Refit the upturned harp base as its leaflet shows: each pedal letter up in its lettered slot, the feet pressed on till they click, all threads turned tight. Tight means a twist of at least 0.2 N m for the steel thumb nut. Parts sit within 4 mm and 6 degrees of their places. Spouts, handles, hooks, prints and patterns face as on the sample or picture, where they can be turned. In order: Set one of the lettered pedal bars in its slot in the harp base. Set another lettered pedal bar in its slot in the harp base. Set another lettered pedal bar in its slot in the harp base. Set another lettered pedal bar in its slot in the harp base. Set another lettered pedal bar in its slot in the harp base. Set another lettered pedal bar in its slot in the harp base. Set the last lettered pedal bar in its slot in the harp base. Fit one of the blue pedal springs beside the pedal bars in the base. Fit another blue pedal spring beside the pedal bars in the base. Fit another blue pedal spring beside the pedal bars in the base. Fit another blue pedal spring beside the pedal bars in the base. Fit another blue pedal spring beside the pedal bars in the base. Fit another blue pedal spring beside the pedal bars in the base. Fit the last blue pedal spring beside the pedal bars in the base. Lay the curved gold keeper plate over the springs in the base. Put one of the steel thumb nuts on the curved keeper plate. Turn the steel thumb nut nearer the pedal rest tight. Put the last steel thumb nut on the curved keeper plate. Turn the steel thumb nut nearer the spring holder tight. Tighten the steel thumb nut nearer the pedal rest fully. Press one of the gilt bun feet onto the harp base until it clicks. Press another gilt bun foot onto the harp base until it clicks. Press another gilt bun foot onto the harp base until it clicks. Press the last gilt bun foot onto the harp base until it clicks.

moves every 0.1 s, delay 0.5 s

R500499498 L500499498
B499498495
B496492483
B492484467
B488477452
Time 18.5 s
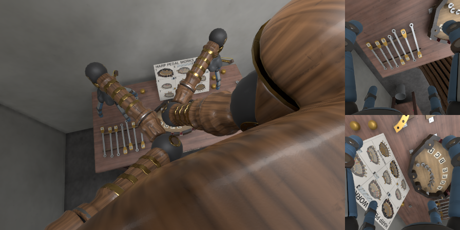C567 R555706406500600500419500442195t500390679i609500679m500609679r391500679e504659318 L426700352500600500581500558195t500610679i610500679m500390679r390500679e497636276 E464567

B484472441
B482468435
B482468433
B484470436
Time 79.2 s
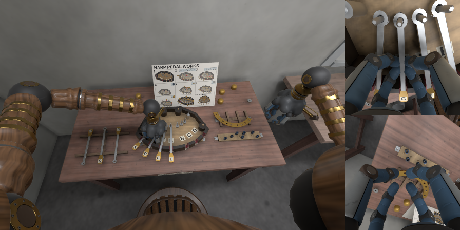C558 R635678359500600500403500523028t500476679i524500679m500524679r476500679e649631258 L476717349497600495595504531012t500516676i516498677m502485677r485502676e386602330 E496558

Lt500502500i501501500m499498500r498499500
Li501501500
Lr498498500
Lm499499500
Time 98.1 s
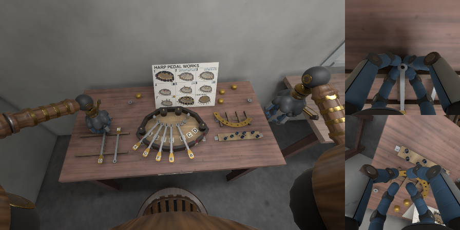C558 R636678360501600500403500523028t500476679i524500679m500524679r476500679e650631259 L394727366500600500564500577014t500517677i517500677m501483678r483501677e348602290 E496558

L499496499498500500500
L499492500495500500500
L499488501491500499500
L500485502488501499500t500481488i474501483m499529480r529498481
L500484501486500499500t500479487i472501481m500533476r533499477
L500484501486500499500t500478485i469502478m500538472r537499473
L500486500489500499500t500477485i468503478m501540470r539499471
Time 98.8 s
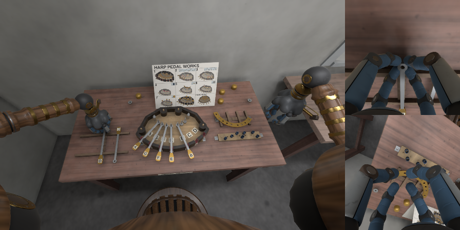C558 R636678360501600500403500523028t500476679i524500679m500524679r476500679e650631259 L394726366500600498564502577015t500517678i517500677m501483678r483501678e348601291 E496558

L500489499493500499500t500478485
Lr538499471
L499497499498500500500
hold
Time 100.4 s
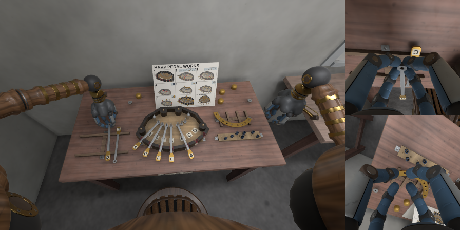C558 R636678360501600500403501523028t500476679i524500679m500524679r476500679e650631258 L409712368504596472559520578014t500515676i516498676m500481679r482499679e357596307 E496558

L552488503500491500500e523507518
L552487503500491499500
L552488502500491499500
L551488503500491500500
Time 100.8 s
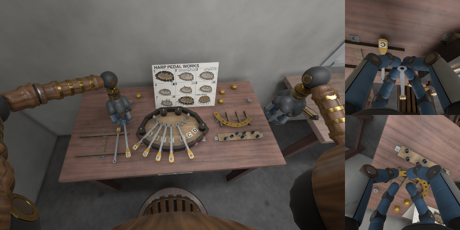C558 R636678360501600500403500523028t500476679i524500679m500524679r476500679e650631258 L432706369506596474550520584014t500515676i516498676m500481679r482499679e363596315 E496558

L552487503500491499500
L552487503500491499500
L551488502499491499500
L551487503499491499500
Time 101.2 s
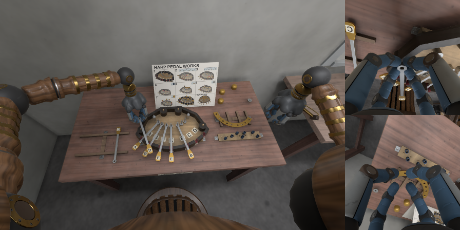C558 R636678359500600500403500523028t500476679i524500679m500524679r476500679e649631258 L455701371509597476538519591014t500515677i516499676m501482679r483499679e373598323 E496558

L552488503500491499500t500479487i470502481m499542466r539498469e535505515
L552490503500492499500
L552495502499491499500
L551501502500490499500
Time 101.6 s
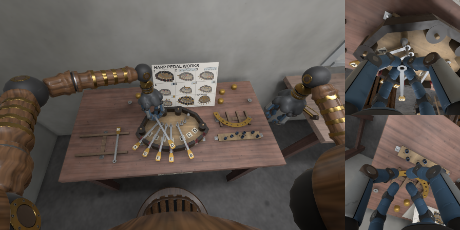C558 R636678359501600500403500523028t500476679i524500679m500524679r476500679e649631258 L479697373511597478525519595014t500515677i516499676m501482679r483499678e385598332 E496558

L544514501500490498500
L533525501500491498500
L517526500500494498500
L504520499
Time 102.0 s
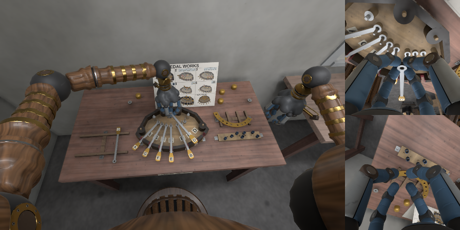C558 R635678359501600500403500523028t500476679i524500679m500524679r476500679e649631258 L502693375514597480512519597014t500515677i517499677m501482679r483499678e401599339 E496558

L498510499500499499500
L498503499
hold
L499498499t500480488m498543465
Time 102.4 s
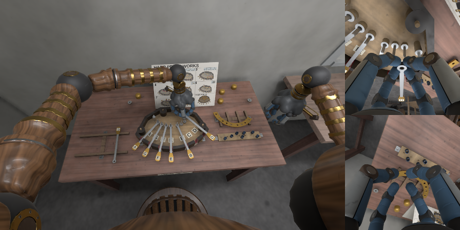C558 R635678359500600500403500523028t500476679i524500679m500524679r476500679e649631258 L520700376517597481498519598014t500515677i516499677m501482679r483499678e417603343 E496558

L499498499500500498500
hold
L498499499
L498500500499501497500
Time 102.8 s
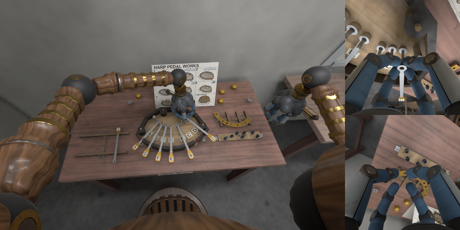C558 R635678359501600500403500523028t500476679i524500679m500524679r476500679e649631258 L520705376517597482497519598014t500515677i517499677m501482679r483499678e419606342 E496558

L498501501
L499503500
L500504499t501480487i471502481m498543464r539498468
L499505499
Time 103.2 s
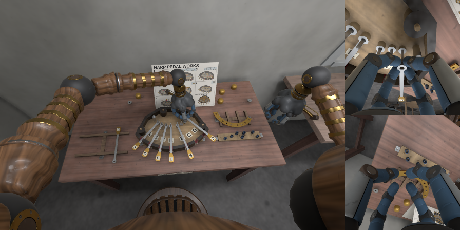C558 R635678359500600500403500523028t500476679i524500679m500524679r476500679e649631258 L520705376518597482497518598014t500515677i517499677m501482679r483499678e418607342 E496558

L499507499
L499511499
L499513500502500501500
L499512499505500504500
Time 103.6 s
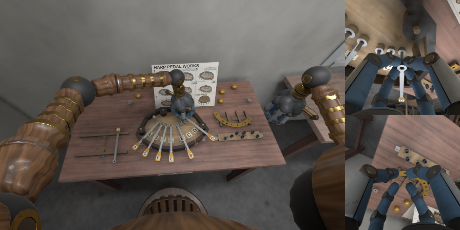C558 R635678359500600500403500523028t500476679i524500679m500524679r476500679e649631258 L520707377520596482498519598014t500515677i517499677m501482679r483499678e418608341 E496558

L500509499506500505500
L500508499505500505500
L499505499503500503500
L499502500
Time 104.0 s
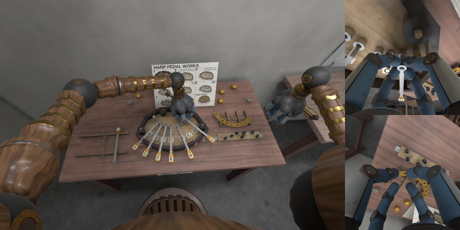C558 R635678359500600500403500523028t500476679i524500679m500524679r476500679e649631258 L520711377520596482498519598014t500515677i517499677m501481679r483499678e419610341 E496558

hold
hold
L498498500
L499498499t501481488i471501481m497543464
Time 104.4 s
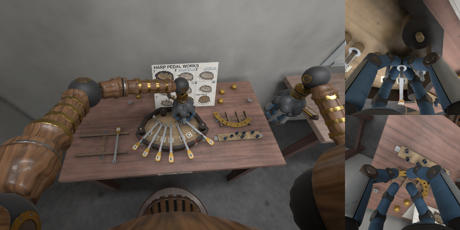C558 R635678359500600500403500523028t500476679i524500679m500524679r476500679e649631258 L520716377512599490497511599014t500515677i517499677m501482679r483499678e423609341 E496558

hold
hold
hold
hold
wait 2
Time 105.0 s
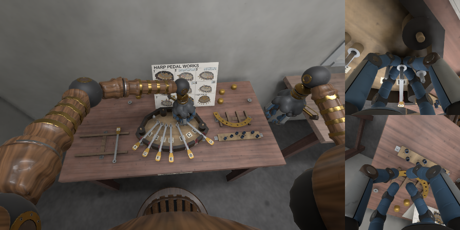C558 R635678359500600500403500523028t500476679i524500679m500524679r476500679e649631258 L521716376512599490497510599014t500515677i517499677m502482679r483499678e424609341 E496558

hold
L499499499500500500500t501486492i479501488m497533477r529498480
Lt500496498i494500497m499511494r509499495
Lt500501500i501500500m500499500r499500500
Lt500501500i501500500m500499500r499500500
Lt500502499i502500499m500499499r499500499
Lt500502499m500499499r499500499
Lt500503499i503500500m500498499r498500499
Lt500502500
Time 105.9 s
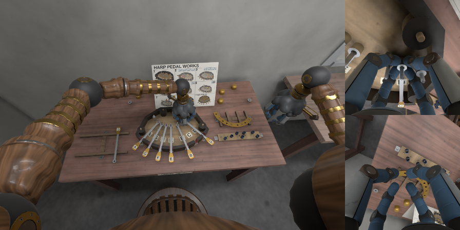C558 R635678359500600500403500523028t500476679i524500679m500524679r476500679e649631258 L520716376511599490497510599016t500516678i518499678m502481679r482499678e424609341 E496558

L499498498
L500493498501500501500
L500486498t500503501i504500501m499497501r497500501
L498475498501504500500t500504501m499497500r496500501
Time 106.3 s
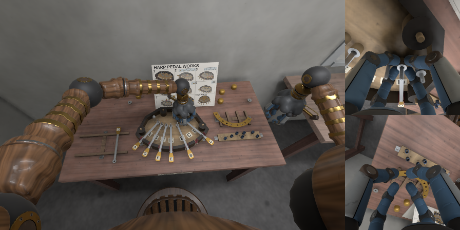C558 R635678359500600500403500523028t500476679i524500679m500524679r476500679e649631258 L520716376511599490497510599021t500519677i520499677m502478679r480500678e424609341 E496558

L493468498501509499500t500504501
L487471495502520498500m499499500
L483477493504529498500t500501501
L479484491504532498500
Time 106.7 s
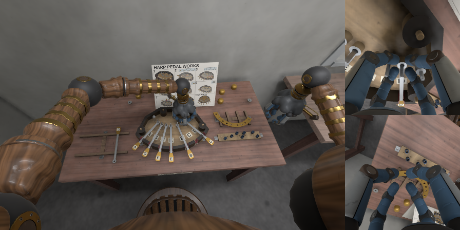C558 R635678359500600500403500523028t500476679i524500679m500524679r476500679e649631258 L521715376511599491497510599024t500521677i522499677m502477679r478500678e424609342 E496558

L475488490504533499500
L472491489503534499500t500501500
L468493487503533499500
L463496485503533499500
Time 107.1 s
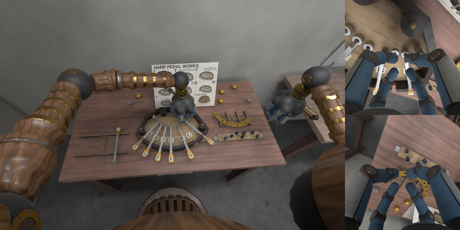C558 R635678359500600500403500523028t500476679i524500679m500524679r476500679e649631258 L517703375511599492519506598031t500525678i525499678m501475679r475499679e418602344 E496558

L460499483503533499500
L460500484503533499500
L462501484503533499500
L464502485503533499500
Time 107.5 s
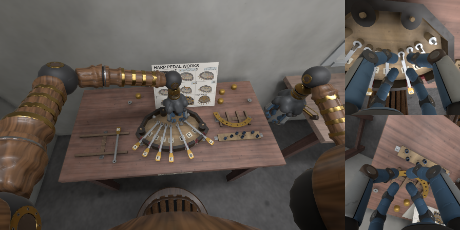C558 R635678359500600500403500523028t500476679i524500679m500524679r476500679e649631258 L506698371509599493564500576032t500526679i525499678m500474679r475499679e408595343 E496558

L465502485502533500500
L465501486502533500500
L465501486502533500500e478487489
L465502486502534500500
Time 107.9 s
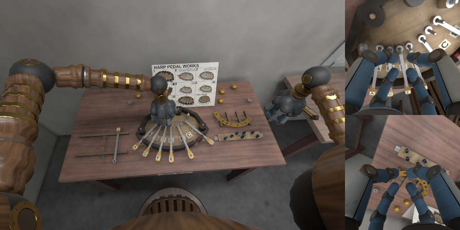C558 R635678359500600500403500523028t500476679i524500679m500524679r476500679e649631258 L489698364507600495593495535032t500526679i525499678m500474679r475499679e394588340 E496558

L465502485502534500500
L465501485502533500500
L465501486502533500500
L465502486502533500500
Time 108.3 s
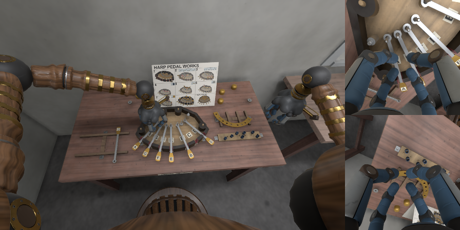C558 R635678359500600500403500523028t500476679i524500679m500524679r476500679e649631258 L474699358506600496599494485032t500526679i525499678m500474679r475499679e382582335 E496558

L464502485502533500500
L462502484501533500500
L461502484501533501500e479491481
L461504484501534501500e473501474
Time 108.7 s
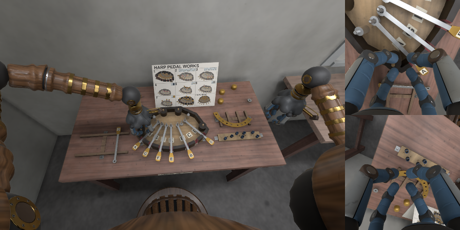C558 R636678360500600500403500523028t500476679i524500679m500524679r476500679e649631258 L459700352504600497579495438032t500526679i525499678m500474679r475500679e373574330 E496558

L462506484501534500500e473506471
L465508486502533501500e476509472
L470511487502533501500e477518470
L475513489501533501500e483517476
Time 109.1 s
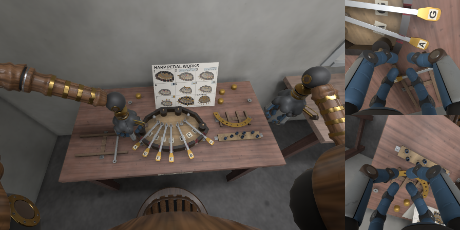C558 R636678360500600500403500523028t500476679i524500679m500524679r476500679e649631258 L443701346503600498538497408032t500526679i525499678m500474679r475499679e365565324 E496558

L478515491501533502500e488514482
L482520493501532502500e497510494
L485524493501527501500e503506503
L491523496500516501500e505509506
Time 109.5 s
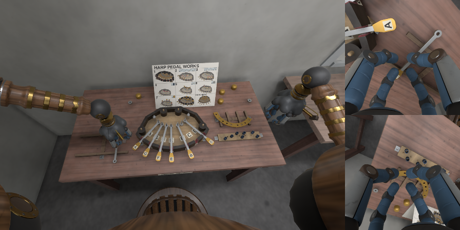C558 R636678360500600500403500523028t500476679i524500679m500524679r476500679e650631259 L428704340501600500488500401032t500526679i525499678m500474679r475499679e354567312 E496558

L496518498500507501500e505512505
L499510499e503508503
Le502503502
L500499499
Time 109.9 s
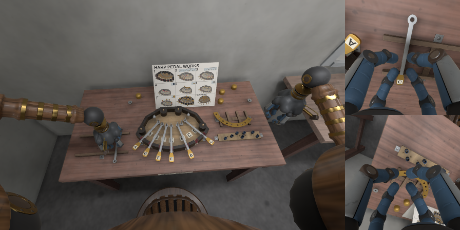C558 R636678360501600500403500523028t500476679i524500679m500524679r476500679e650631259 L419712337500600501443501418032t500526679i525499678m500474679r475499679e348573303 E496558

hold
L500500499
L500505499500499499500
L500510499
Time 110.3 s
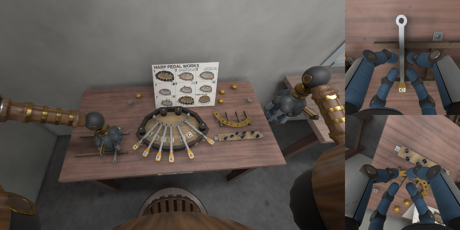C558 R636677360500600500403500523028t500476679i524500679m500524679r476500679e650631259 L417718336499600501434500425032t500526679i525499678m500474679r475500679e349576304 E496558

L500512499499500499500
L500512499
L499511499
L499509499
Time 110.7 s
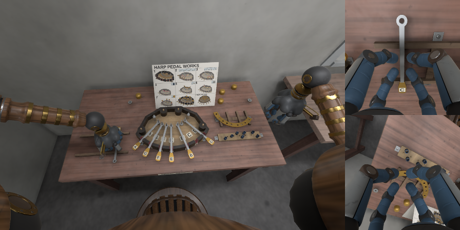C558 R636678360500600500403500523028t500476679i524500679m500524679r476500679e650631259 L417719336499600501435500424032t500526679i525499678m500474679r475500679e349576305 E496558

L500505499
hold
L500501498i501501501
Lt500499501i499501501m500503500r503500500
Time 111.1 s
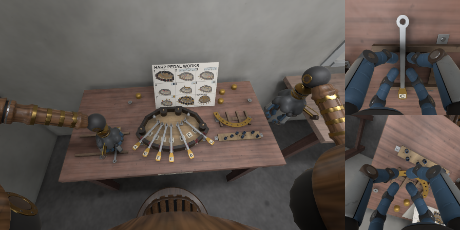C558 R636678360500600500403500523028t500476679i524500679m500524679r476500679e650631259 L418724336500600500435500424032t500526679i525499678m500474679r475500679e350580305 E496558

Lt500497501i497501501m500505500r505500500
Lt500497501i496501501m500505500
Lt500496500i496501500m500505500r505500500
Lt500496500i495500500m500506500r505500500
Lt500499500i499500499m500501499r501500499
Lt500492496i487500493m499513493r513500493
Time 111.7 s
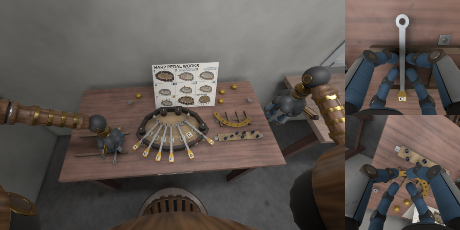C558 R636678360500600500403500523028t500476679i524500679m500524679r476500679e650631259 L417726337500600500435500424030t500524678i524499678m500475679r475500679e351581306 E496558

Lt500485490i476501485m499524484r524500485
Lt500480487i470501480m499531479r530500480
Lm498528481r527498482
Li474505483m496525483r523494484
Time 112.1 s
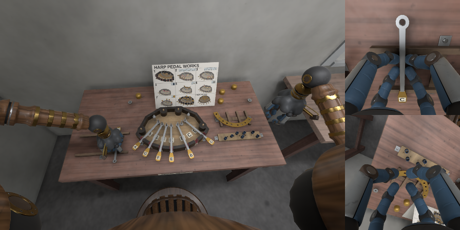C558 R636678360500600500403500523028t500476679i524500679m500524679r476500679e650631259 L418726336500600500435500424021t500520679i521500679m500480680r480500680e351582305 E496558

Li475507484r523492485
hold
L500497499i475508483r523491484
L500489499
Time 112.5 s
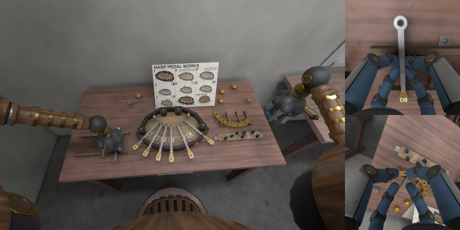C558 R636677360500600500403500523028t500476679i524500679m500524679r476500679e650631259 L418726336500600500435500424012t500517677i516497677m502485677r485503676e351582305 E496558

L501481500501497500500i475509483r523490484
L506472500500487500500
L512468500500476500500i475511483m495525483r523489484e492495490
L517472502500470500500e494508489
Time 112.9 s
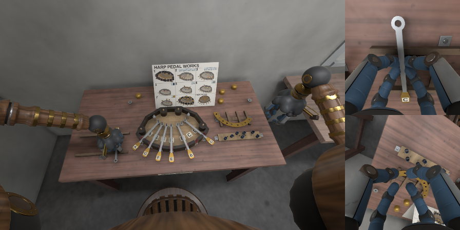C558 R636677360500600500403500523028t500476679i524500679m500524679r476500679e650631259 L418726336500600500435500424012t500516676i515496676m502485676r486504676e351582305 E496558

L520479502500467500500
L525483503499466500500i475512483r523488484
L530486504499466500500
L534488505500466500500i475513483m494525483r523487484e511529505
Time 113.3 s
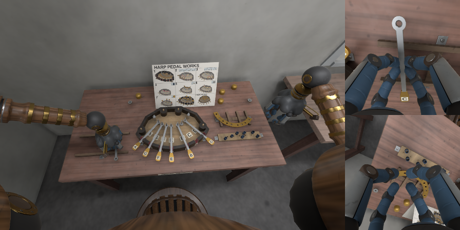C558 R636678360500600500403500523028t500476679i524500679m500524679r476500679e650631259 L420717337500600500446500416012t500516676i515497676m502485676r486504676e349578304 E496558

L538490505500466500500e515534507
L541492505500466500500i475514483r523486484e520535511
L542494506500466500500e524535513
L541495506500466500500i475515483m493525483r523485484e526535512
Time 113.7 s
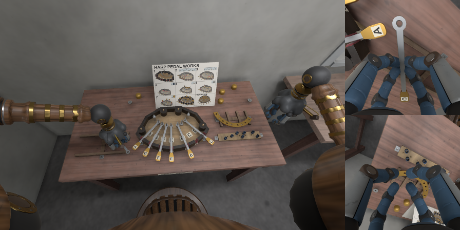C558 R636677360500600500403500523028t500476679i524500679m500524679r476500679e650631259 L430708338500600499493499400012t500516676i515497676m502485676r486503676e348583301 E496558

L538495505500466500500e527534511
L537495505500466500500t501482489i475516482r523485484e528533510
L537495505500466500500e530533509
L537495505500466501500t501482489i475517482m492525483r523484484e532532509
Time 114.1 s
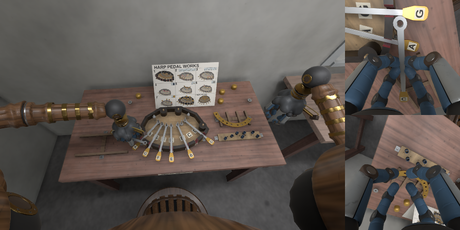C558 R636678360501600500403500523028t500476679i524500679m500524679r476500679e650631259 L447704341501600498544498410012t500516676i515497676m502485676r486503676e354596304 E496558

L537495505500466501500
L538496505500466500500
L537496504500466500500t501482488i475518482m491525483r523483483
L537495504500466501500e538527505
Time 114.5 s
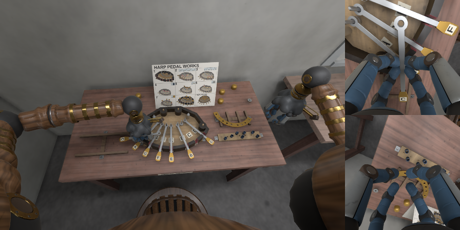C558 R636678360500600500403500523028t500476679i524500679m500524679r476500679e649631259 L464702344501600498583498444012t500516677i516497677m503485676r486503676e365611308 E496558

L538495505500466501500e541526504
L539495505500467500500e543523506
L542495506500467500500t501482489m490525483r523483484e544519507
L546496506499467501500e549516508
